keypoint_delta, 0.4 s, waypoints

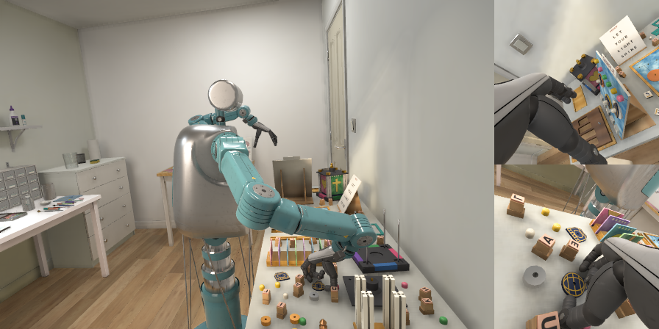R 166 509 768, -14 98 -11, -61 0 79, 29, tips 16 17 107, 16 77 107, 6 44 74. L 89 173 1645, 0 100 0, -100 0 -4, 96, tips 15 12 123, 21 -106 124, 4 -106 125. Base. Camera 507, -1 17 99, 100 8 0

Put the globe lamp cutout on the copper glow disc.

R500501499495500507504500495t501505500i500495501m500500500 L500500500
